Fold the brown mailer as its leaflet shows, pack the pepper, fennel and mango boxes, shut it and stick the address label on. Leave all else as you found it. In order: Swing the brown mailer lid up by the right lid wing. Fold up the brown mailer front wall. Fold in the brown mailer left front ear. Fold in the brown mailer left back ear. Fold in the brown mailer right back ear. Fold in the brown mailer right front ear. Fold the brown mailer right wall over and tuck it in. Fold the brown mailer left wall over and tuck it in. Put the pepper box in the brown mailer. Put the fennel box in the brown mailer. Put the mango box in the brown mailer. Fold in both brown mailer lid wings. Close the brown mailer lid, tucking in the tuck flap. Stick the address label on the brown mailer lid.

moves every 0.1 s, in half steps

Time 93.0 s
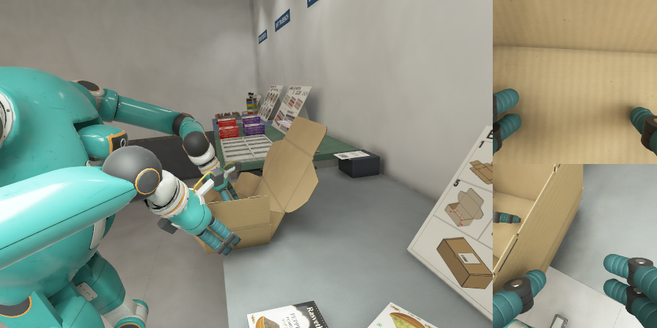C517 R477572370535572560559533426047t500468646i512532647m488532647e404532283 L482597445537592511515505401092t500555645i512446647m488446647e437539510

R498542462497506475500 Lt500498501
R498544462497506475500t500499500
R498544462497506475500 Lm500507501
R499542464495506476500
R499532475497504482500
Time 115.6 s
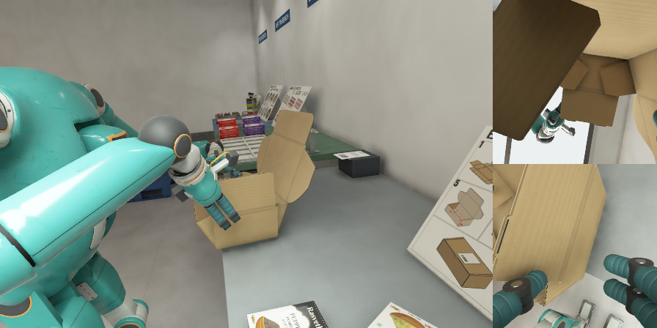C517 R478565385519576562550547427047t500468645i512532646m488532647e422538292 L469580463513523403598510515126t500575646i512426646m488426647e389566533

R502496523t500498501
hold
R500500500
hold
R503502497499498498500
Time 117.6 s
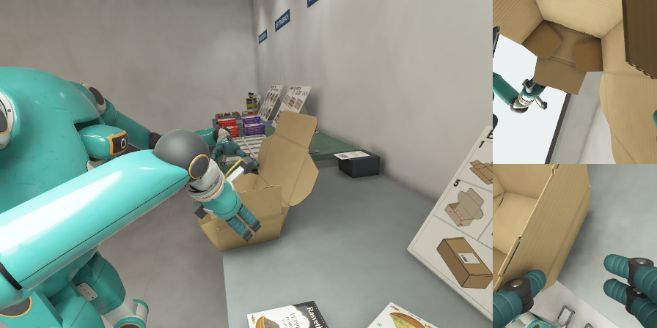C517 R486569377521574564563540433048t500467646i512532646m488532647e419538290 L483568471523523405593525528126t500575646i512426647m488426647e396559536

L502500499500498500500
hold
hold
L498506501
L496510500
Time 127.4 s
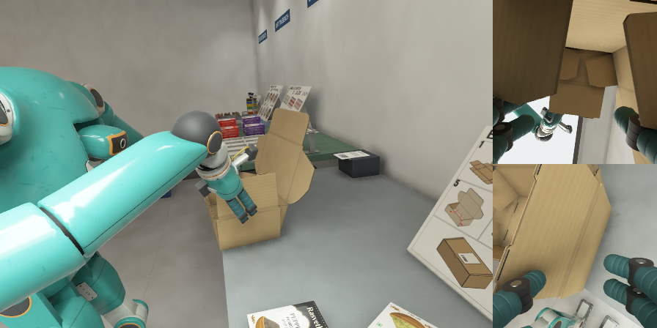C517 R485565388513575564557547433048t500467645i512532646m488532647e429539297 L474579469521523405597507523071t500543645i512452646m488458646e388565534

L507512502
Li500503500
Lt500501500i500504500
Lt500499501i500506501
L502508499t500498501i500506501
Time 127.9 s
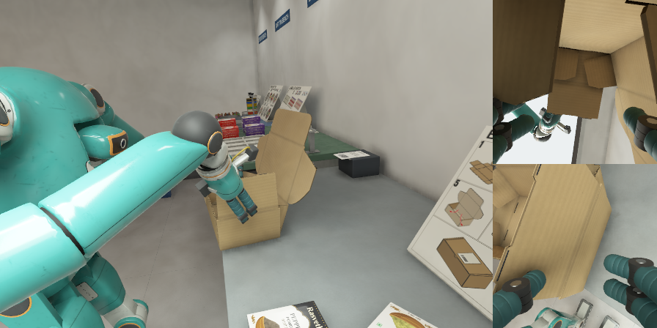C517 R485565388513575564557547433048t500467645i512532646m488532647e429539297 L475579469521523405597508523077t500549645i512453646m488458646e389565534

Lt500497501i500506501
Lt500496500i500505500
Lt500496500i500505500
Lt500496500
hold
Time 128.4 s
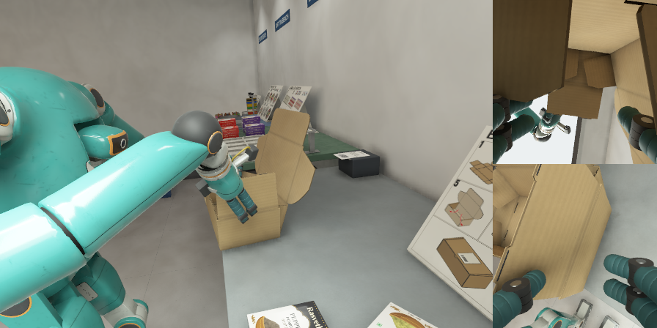C517 R485565388513575564557547433048t500467645i512532646m488532647e429539297 L475579469521523405597508523069t500544646i512458647m488458646e389565534

Lt500498500
hold
L500506500499502498500t500505499i500496500m500494500
L501500497503504486500t500517499i500485500m500485500
L503496497505506474500t500525498i500477499m500478500
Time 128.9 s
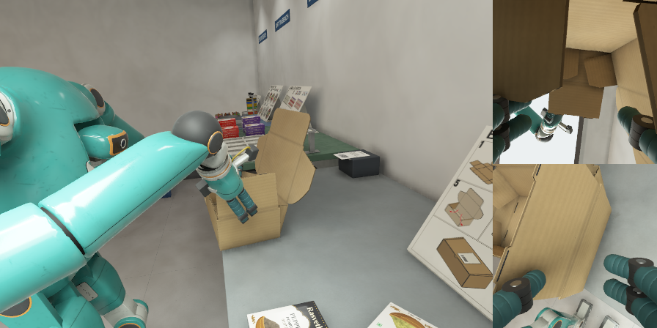C517 R485565388513575564557547433048t500467646i512532646m488532647e429539297 L475579469521523405597504522077t500548645i512454647m488453647e389565534

L501494497505508474500t500529499i500464496m500473500
L499494498505506479500t500517501i500469495m500481500
L502496499503502486500t500507501i500476494m500489499
L503500501501498491500t500503500i500487495m500497500
L503502503i500495498
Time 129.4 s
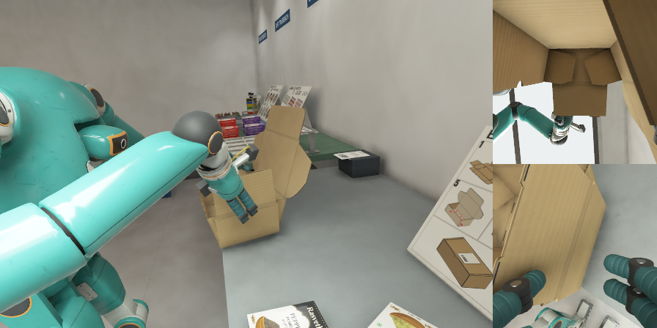C517 R486565388513575564557547433048t500467646i512532646m488532647e429539297 L475577468521523405597488519126t500573646i512414641m488427646e389565533

L505500502499498498500t500502500i500508504
Rt500501500 L504500500500496500500i500512505
L503500501i500512505
L503500501500498500500i500507502
L503500503500496500500
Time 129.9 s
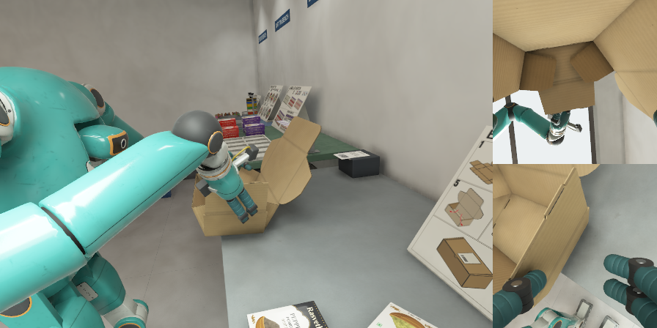C517 R485565388513575564557547433047t500468646i512532646m488532647e429539297 L476577469524523406597487521126t500576646i512425646m488426647e389565533

L503500503
Rt500499500 L503500501500498500500
L504500500498498501500
L503502501498496501500
L503502503
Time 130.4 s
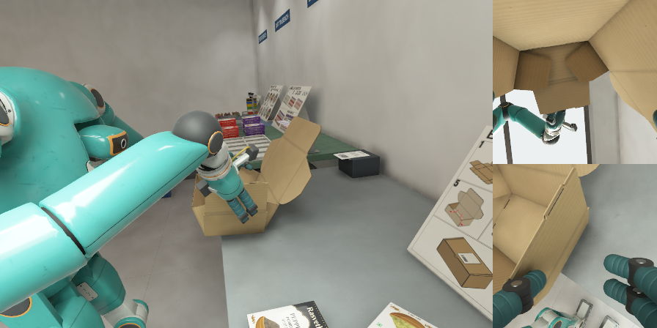C517 R486565388513575564557547433048t500467646i512532646m488532647e429539297 L477577469527522406596488524126t500575646i512426646m488426647e388566533

L503502503499496503500
L505504502498496507500
L504506500497498510500
L504506500498498512500
L503508503497498514500
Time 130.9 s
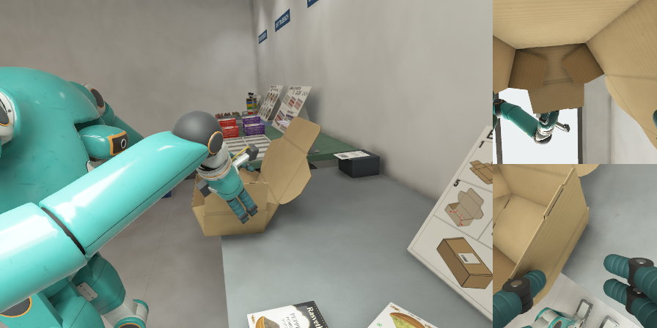C517 R486565388513575564557547433048t500467646i512532646m488532647e429539297 L478578470528522407596494527126t500575646i512426646m488426647e388566533

L501508504496496512500
L501508502497496510500
L501506502497498510500
L501504502498498507500
L500504500500500504500
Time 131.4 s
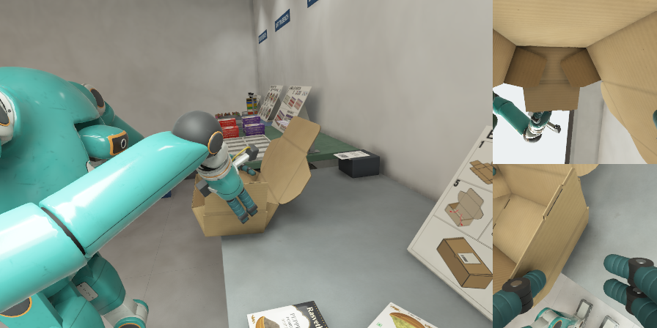C517 R486565388513575564557547433048t500467646i512532646m488532647e429539297 L479580471528523407595504530126t500575646i512426646m488426647e388565533

L500502500
hold
hold
R500502483 L500490500t500494500i500506500m500506500
R500504461498500501500 L498476501t500488500i500513500m500512500
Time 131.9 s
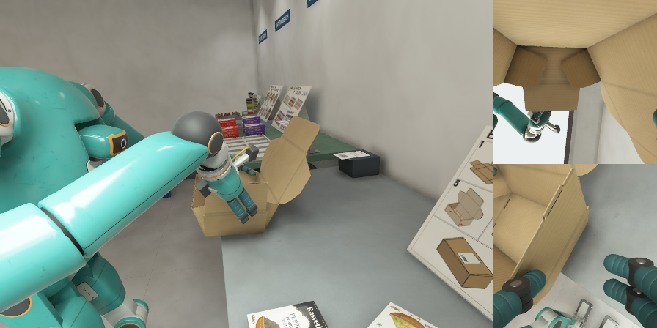C517 R485565386513575564557547433048t500467646i512532646m488532647e428539296 L479579471528523407595505529126t500574646i512427647m488427647e389565533

R501502437498502501500 L497460499i500512500
R499494427496504501500 L497450499t500491499i500511500m500510499e502488510
R502464445486510501500 L495446498499504498500t500493499i500512500m500511499
R505436479477516502500 L489450494500508496500t500494500i500512500m500511500
R509432518473518502500 L478462487502516493500t500494500i500510500m500510500
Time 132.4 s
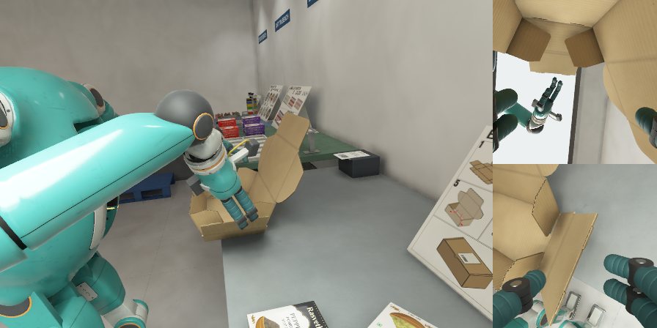C517 R486558373517581555551541425048t500467646i512532646m488532647e424529290 L477566470525523406596504527096t500559646i512447647m488446646e389561537

R510446548473520502500 L469472482501522491500t500493500i500505500m500506500
R513466570475520501500 L472482483501522491500t500492500m500504500
R513482583475518501500 L478488487501516491500t500499500i500502500
R513494587477516502500 L488494492500508496500t500494501i500509500m500509500
R511500588479516502500 Lt500497500i500501500m500501500
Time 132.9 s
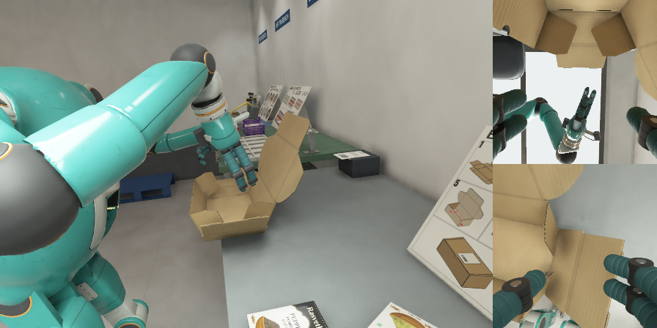C517 R490550391523592531537521409048t500467646i512532646m488532647e448523308 L471562466512522403599497512082t500553646i512454647m488453647e392560537

R506512586481514501500 Lt500494500i500503500m500504500
R502522581485512500500 Lt500499499i500496500m500497500
R500524565489508500500 Lm500497500
R499518546492506501500
R499508524 L500500500
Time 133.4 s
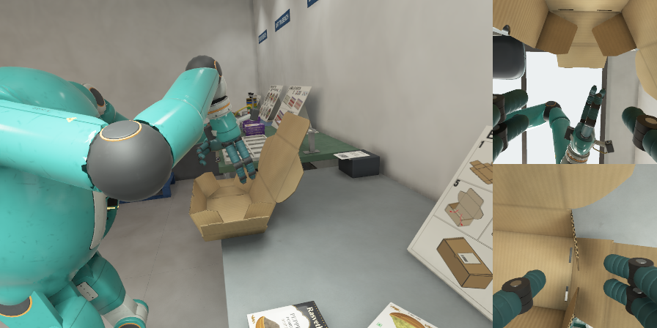C517 R490555409524596515527508404048t500467646i512532646m488532647e462523331 L471561466512522403599497512078t500549645i512453647m488453647e392560537

R500502506
hold
hold
R503512501500498500500t500504500i500496500m500495500
R505524502502496499500t500505500i500495500
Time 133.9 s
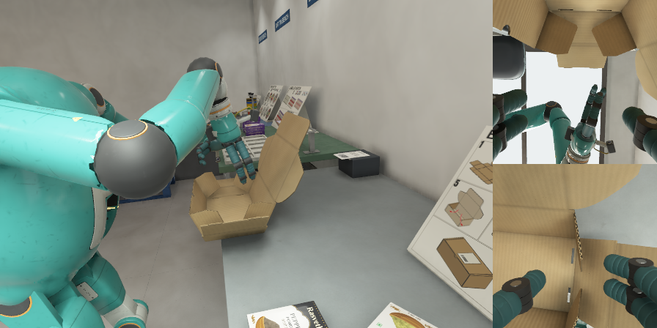C517 R490556410524596515527508404047t500467646i512532646m488531647e462524332 L471561466512522403599497512079t500549645i512453647m488453647e392560537

R510538503502496499500t500505500
R513546501502494499500t500504499m500497499
R513550501503494501500t500509498i500494499m500493499
R514550503502494499500t500501500i500499500m500499500
R512550504502494499500
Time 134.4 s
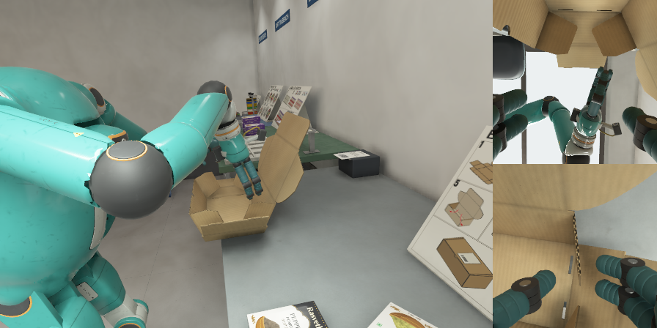C517 R494568411524596518532510406031t500476644i512525646m488524646e460530330 L471562466512522403599497512079t500549645i512453647m488453647e392560537

R512550504502494499500t500496501
R514550503504494500500m500502500e489532500
R514550503504494500500
R510540503502496499500
R507526502
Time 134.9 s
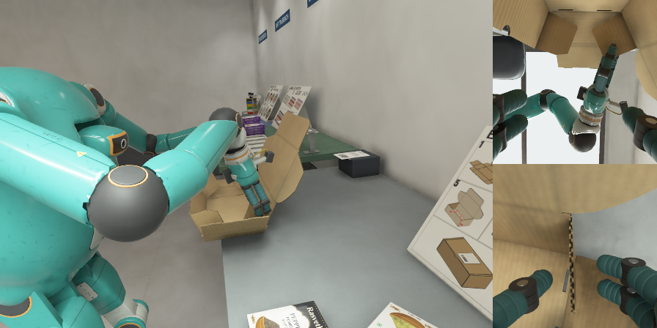C517 R497581412522595521537512408037t500473645i512526646m488526646e457537330 L471562466512522403599497512079t500549645i512453647m488453647e392560537

R503514501500498500500
R500506500
hold
hold
Rt500505500i500495500m500495500
hold
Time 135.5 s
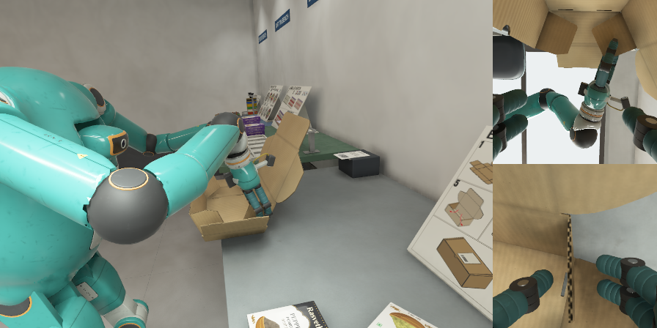C517 R497583412522595522538512408033t500474645i512524646m488525646e457537330 L471562466512522403599497512079t500549645i512453647m488453647e392560537

hold
Rt500505500i500495500m500495500
Rt500505500i500495500m500495500
hold
Rt500505500i500495500m500495500
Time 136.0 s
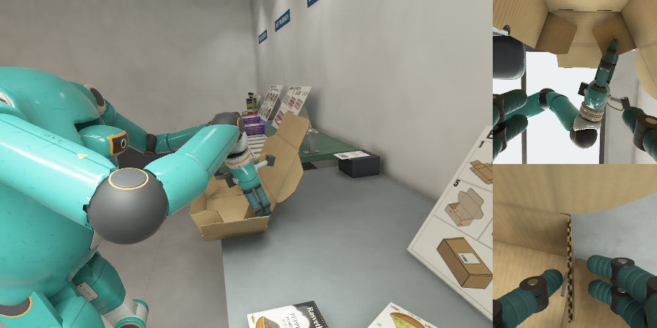C517 R497583412522595522538512408019t500481645i512518646m488518646e457537330 L471562466512522403599497512079t500549645i512453647m488453647e392560537

Rt500505500i500495500m500495500
Rm500495500
Rt500505500i500495500m500495500
Rt500505500i500495500m500495500
Ri500495500m500495500
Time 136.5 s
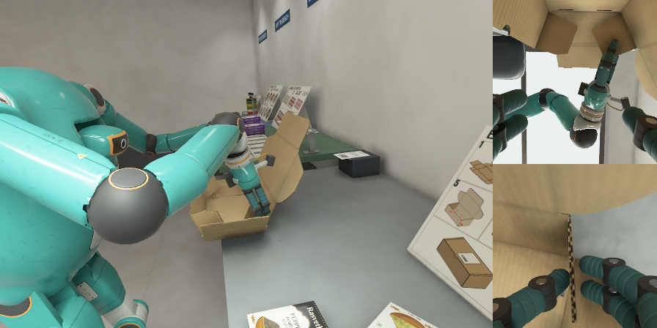C517 R497583412522595522538512408006t500489645i512511647m488511647e457537330 L471562466512522403599497512079t500549645i512453647m488453647e392560537

Rt500505500i500495500m500495500
Rt500505500i500495500m500495500
Rt500502500i500495500m500495500
Rt500507496i500494497m500494497
Rt500516491i500488493m500487493
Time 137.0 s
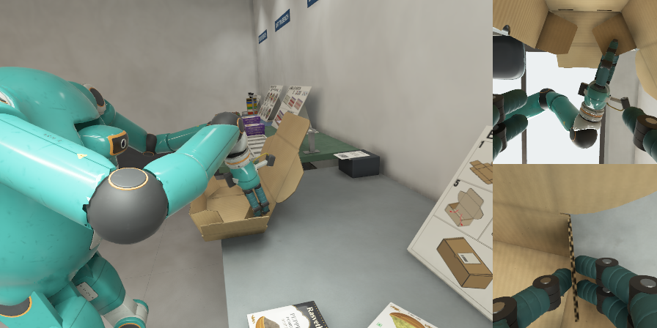C517 R497583412522595522538512408000t500491646i512507647m488507647e457537330 L471562466512522403599497512079t500549645i512453647m488453647e392560537

Rt500524485i500483490m500483490
Rt500522487
Rt500522487m500483491
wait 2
R496500501500502496500
R493500503500504494500
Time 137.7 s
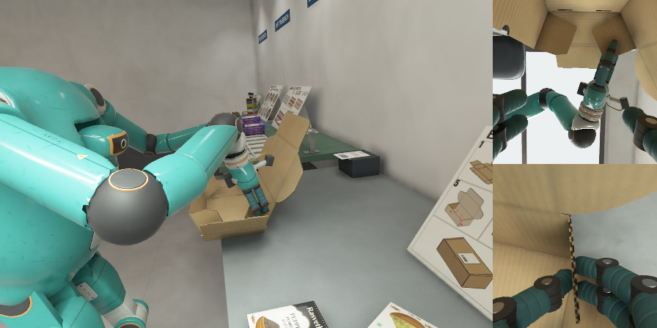C517 R497583413524595521537511408000t500492644i512506646m488507646e457538330 L471562466512522403599497512079t500549645i512453647m488453647e392560537

R488502503496506491500
R486504501495508487500
R484504504495510487500
R483506505497512486500
R483508505497512486500
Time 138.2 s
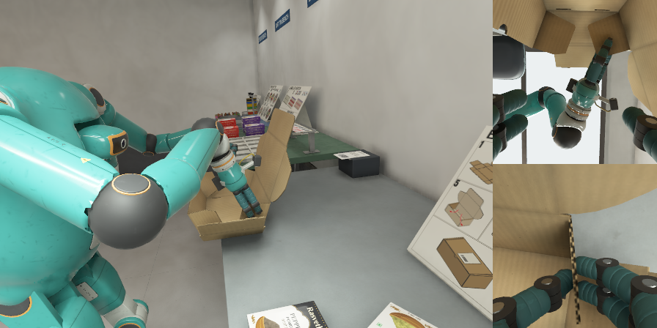C517 R493584413537592515529504404000t500493644i512506646m488507646e457540331 L471562466512522403599497512079t500549645i512453647m488453647e392560537

R484510502497510488500
R484510502497510488500
R484512504498510490500
R486512503499510492500
R489512500499508492500
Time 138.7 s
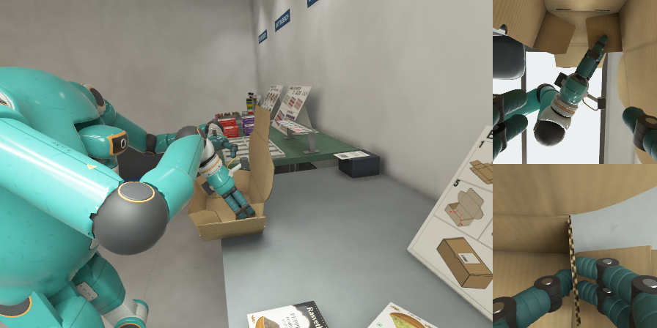C517 R490585414548587510520500402000t500493644i512506645m488507646e456543333 L471562466512522403599497512079t500549645i512453647m488452647e392560537

R493510494499504496500
R500508485
R505506474
R506504465i500485494m500482491
R506506461
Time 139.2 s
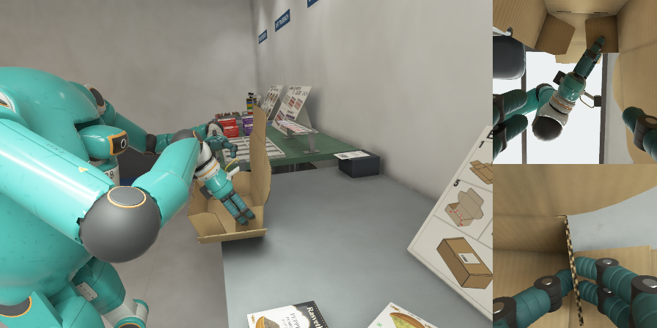C517 R490585409550586510519500402000t500493644i512506645m488507646e454543329 L471562466512522403599497512079t500549645i512453647m488453647e392560537

R506506461
R506506461
R507506463
R507506467
R506508476
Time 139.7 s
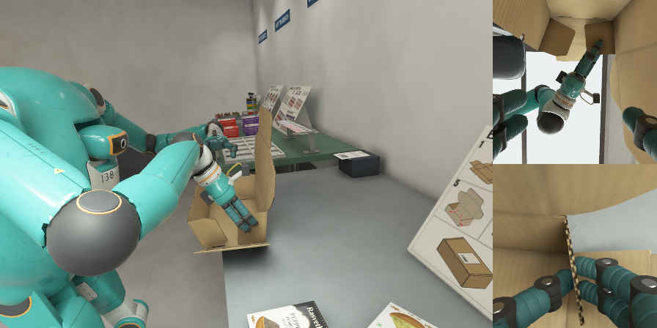C517 R492585400550586510519500402000t500493644i512506645m488507646e451541321 L471562466512522403599497512079t500549645i512453647m488453647e392560537

R503510486
R501512491
R500514496
R500516496t500521488m500481490
hold
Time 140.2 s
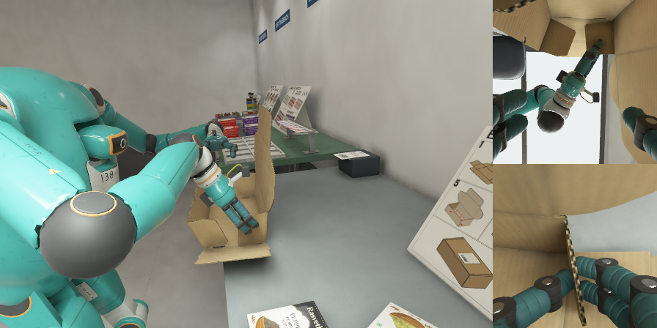C517 R492586400550586510519500402000t500493644i512506645m488508646e450540320 L470562466512522403599497512079t500549645i512453647m488452647e392560537

R502516495
hold
hold
R502512495 L500508506500502500500
R502508495 L496516512
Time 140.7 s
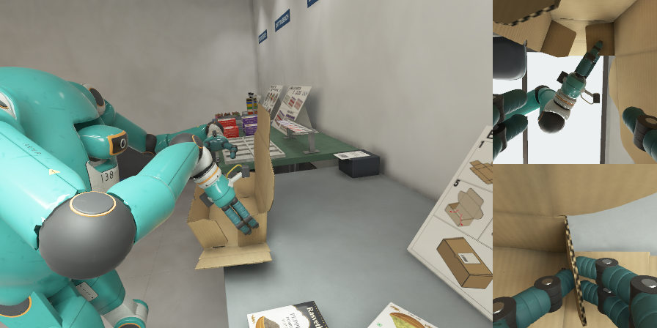C517 R491586399550586510519500402000t500493644i512506645m488508646e450540320 L470563467511522403599497511079t500549645i512453647m488452647e392560537

R503504497 L493526520501504502500
R503502497 L492530523501504504500
L498532518
L502530510
L505526502498502501500
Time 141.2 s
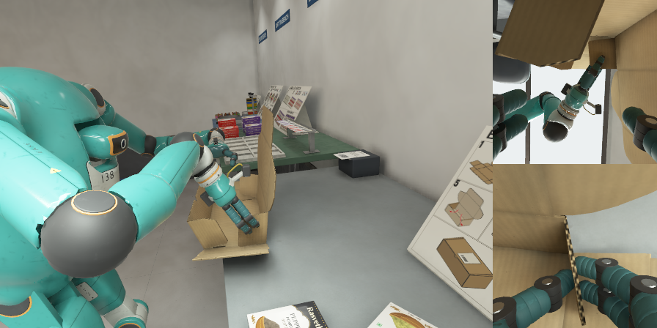C517 R492585399550586510519500402000t500493644i512506646m488508646e450540320 L469571471509523403600498509079t500549645i512453647m488452647e390561537

L509524501
L510522498
Rt500520489m500480489 L508522499
L506518500
L506512500
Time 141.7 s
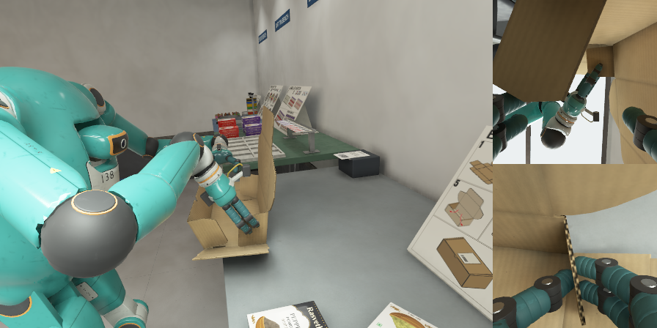C517 R492585399550586510519500402000t500493644i512506646m488508646e450540320 L471576471508522403600499508079t500549645i512453647m488452647e392563534

L504508500
hold
R499504503500504504500
R498504505500508504500
R499504509500510504500 L500500500
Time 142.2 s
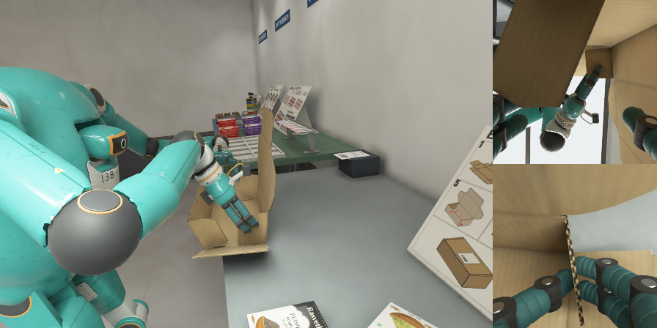C517 R492585400549587508516500401000t500493644i512506646m488508646e451540321 L471577471508522403600499508079t500549645i512453647m488452647e393563534

R499504509500510506500
R497504510500510506500
R497506510498508507500
R498508507500504504500
R499512503
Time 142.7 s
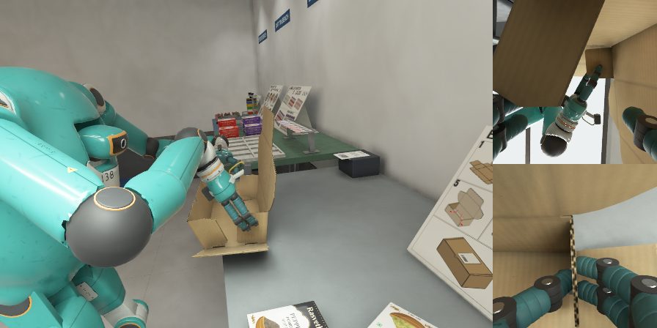C517 R491585402547588504508500400000t500493644i512507646m488507646e453542325 L471577471508522403600499508079t500549645i512453647m488452647e393563534

R496514501500500500500
R494516502
R496516501500498500500
R496516500499498498500
R496516500
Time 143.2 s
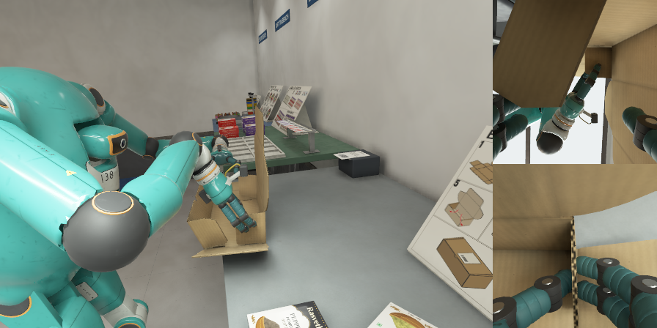C517 R490586402550586505508500400000t500493644i512507646m488507646e452543325 L471577471508522403600499508079t500549645i512453647m488452647e393563534

R496516500498500501500
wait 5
L503500501
hold
hold
hold
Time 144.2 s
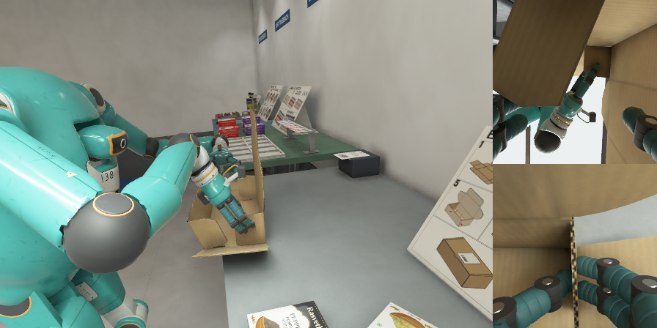C517 R489587402551586504508500400000t500493644i512507646m488507646e452543325 L471577471508522403600499508079t500549645i512453647m488452647e393563534

L504504500
L506506500
L506508500
L504508500
L506506500
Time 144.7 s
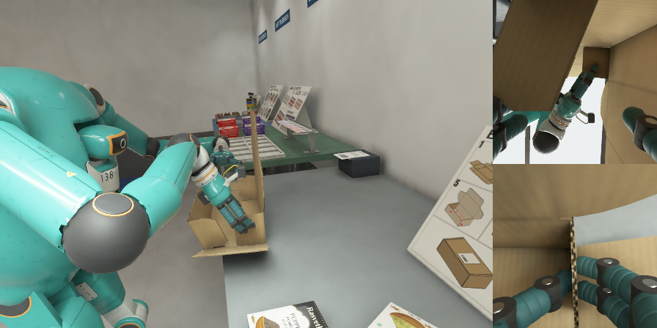C517 R489587402551586504508500400000t500493644i512507646m488507646e452543325 L472577471508522403600499508080t500549645i512451647m488452647e394563533

L509506501
L511504500i500502500
L515504500
L517504500i500503500
L517504500
